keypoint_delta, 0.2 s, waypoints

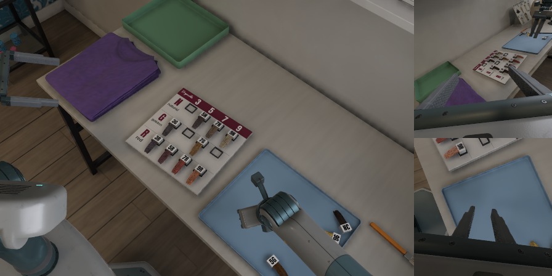R 146 1019 403, -10 93 36, 96 0 27, 42. L -419 845 724, 92 34 18, 14 14 -98, 128. Base. Camera 1103, 2 84 54, 100 -2 0

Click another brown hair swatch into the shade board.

R572523398471493478452493518 L501500499499500501499499501 B500501500
